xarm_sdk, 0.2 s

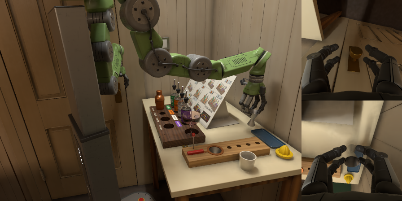R 587 -310 106, 0 2 -100, 97 -23 0, 21, tips 19 -20 145, 18 17 145, -18 24 146, -18 -24 146. L 211 424 151, 6 25 -97, -97 22 0, 65, tips 18 40 147, 18 -41 147, -18 -40 147, -18 40 147. Base. Camera -242 -812 529, 45 81 -36, 86 -51 -7
right.set_servo_cartesian([586.7, -310.0, 106.5, -179.9, -1.4, 76.8])
right.set_gripper_position(141)
right.move_thumb(18.6, -19.7, 145.1)
right.move_index(18.4, 17.2, 144.6)
right.move_middle(-18.4, 24.4, 146.1)
right.move_ring(-18.4, -24.5, 146.1)
left.set_servo_cartesian([211.3, 423.7, 151.4, 179.9, 15.0, -102.9])
left.set_gripper_position(438)
left.move_thumb(18.5, 40.2, 146.9)
left.move_index(18.4, -40.8, 146.9)
left.move_middle(-18.4, -40.4, 146.9)
left.move_ring(-18.4, 40.1, 146.9)
base.move(0.0, 0.0, 0.0)

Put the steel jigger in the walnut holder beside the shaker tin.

right.set_servo_cartesian([558.5, -342.2, 117.2, -179.8, -0.1, 77.9])
right.set_gripper_position(139)
right.move_thumb(18.7, -19.7, 145.2)
right.move_index(18.4, 17.4, 144.6)
right.move_middle(-18.4, 17.6, 144.3)
right.move_ring(-18.4, -16.9, 144.2)
left.set_servo_cartesian([211.4, 423.9, 151.3, 179.9, 15.0, -102.9])
left.set_gripper_position(436)
left.move_index(18.4, -40.7, 147.0)
left.move_middle(-18.4, -40.4, 147.0)
left.move_ring(-18.4, 40.1, 147.0)
base.move(0.1, 0.0, 0.0)
